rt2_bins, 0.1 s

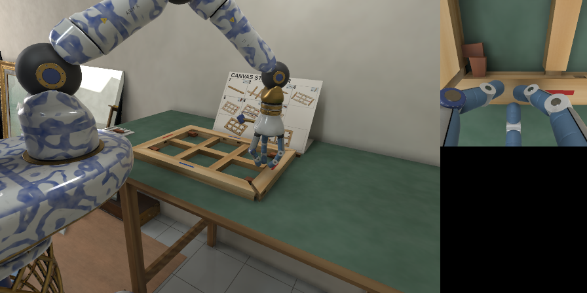R 466 -320 67, -1 1 -100, 88 -47 -2, 17, tips 0 -21 147, 7 4 147, -18 10 149. Base. Camera -218 -581 404, 79 49 -38, 54 -84 3

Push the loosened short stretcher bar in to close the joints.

0 131 118 128 127 128 94 224 128 128 128 128 128 128 128 128 128 128 128 128
